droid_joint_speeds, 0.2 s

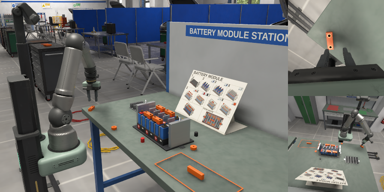R joints -15 18 38 113 -14 54 12, 334 324 80, 0 -1 -100, 74 -67 0, 38. Torso joints 446. Base. Camera -237 -1271 634, 50 81 -31, 85 -53 -2

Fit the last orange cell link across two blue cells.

[-0.29, 0.30, -0.09, -0.06, -0.21, -0.19, 0.44, 0.66, 0.000, 0.000, 0.000, 0.00]
